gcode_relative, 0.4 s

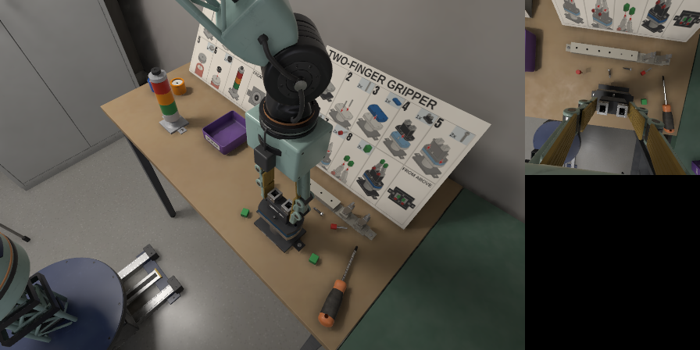R 687 -499 135, 0 0 -100, 0 -100 0, 76. Base. Camera 428 -722 687, 40 44 -80, 73 -69 -1

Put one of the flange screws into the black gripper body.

G91 G1 X-0.1 Y2.2 Z30.6
